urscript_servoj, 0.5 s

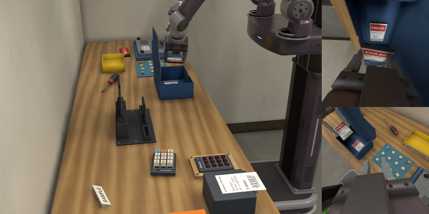R joints 35 27 34 89 -111 -53 39, 490 -283 1036, 47 59 -66, 78 -62 0, 34. L joints -9 39 30 74 48 41 54, 512 9 972, 2 -50 -87, 99 -9 8, 69. Torso joints 790. Base. Camera 714 1567 1496, -8 -90 -44, -100 10 -2
servoj([0.6062, 0.4653, 0.5996, 1.5468, -1.9428, -0.9306, 0.6754]) # right
rq_move(163) # right
servoj([-0.1523, 0.6765, 0.5220, 1.2973, 0.8318, 0.7187, 0.9509]) # left
rq_move(67) # left
set_torso([0.790])
set_base([0.000, 0.000, 0.0000])

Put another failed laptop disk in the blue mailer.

servoj([0.6068, 0.4653, 0.5997, 1.5469, -1.9432, -0.9317, 0.6748]) # right
servoj([-0.1657, 0.7490, 0.5289, 1.2357, 1.0111, 0.7891, 0.9575]) # left
rq_move(105) # left
set_base([0.000, 0.000, 0.0002])
